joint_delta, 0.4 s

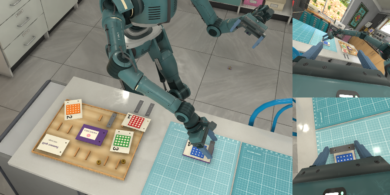R joints 83 34 -108 60 -77 31 -10, 686 -224 60, 53 31 -79, 51 -86 0, 79. L joints 24 20 11 106 -80 88 -27, 464 168 288, 23 -97 -7, -92 -24 32, 110. Torso joints 342. Base. Camera 1073 -884 1136, -52 43 -74, 63 78 0

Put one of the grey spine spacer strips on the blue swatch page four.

R488495499492496487497493 B500500500
